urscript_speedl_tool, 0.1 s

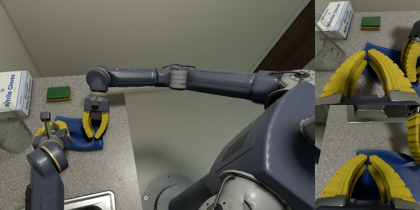R -149 725 323, -1 59 -81, -100 0 1, 3. L -289 680 331, -31 61 73, 92 0 39, 3. Camera 1662, 12 82 57, 99 -15 0

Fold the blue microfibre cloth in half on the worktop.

speedl(in_tool([0.012, 0.000, -0.010, 0.00, 0.00, 0.00]), a=5) # right
rq_move(242) # right
speedl(in_tool([0.000, 0.000, 0.000, 0.00, 0.00, 0.00]), a=5) # left
rq_move(243) # left
